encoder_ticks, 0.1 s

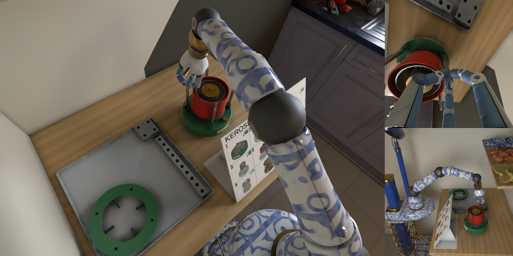R joints -3 48 -29 54 28 73 -16, 688 -94 1075, 19 5 -98, 98 -11 18, 6, tips 0 -10 145, 10 6 145, -10 6 145. Torso joints 572. Base. Camera 264 264 1636, 39 -37 -84, -62 -78 5
2016,2597,1716,2663,2369,2881,1868,6,0,-10,145,10,6,145,-10,6,145,572,0,0,2048

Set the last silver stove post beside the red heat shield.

2015,2595,1716,2669,2369,2877,1866,0,0,1,139,-6,-3,136,6,-4,135,572,0,0,2048
